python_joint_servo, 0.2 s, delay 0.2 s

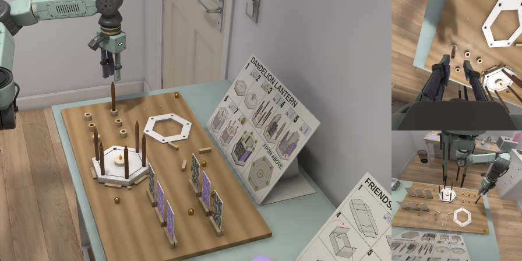R joints -67 107 69 111 66 102 121, 639 57 191, 0 -1 -100, 17 -98 1, 30. Torso joints 607. Base. Camera -123 -1272 1054, 53 62 -58, 78 -62 5
arm.servo_j([-1.175, 1.875, 1.205, 1.932, 1.145, 1.782, 2.106])
arm.gripper.move(0.030)
torso.move(0.607)
base.move(0.000, 0.000, 0.000)

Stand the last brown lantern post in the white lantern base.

arm.servo_j([-1.195, 1.873, 1.227, 1.933, 1.161, 1.765, 2.134])
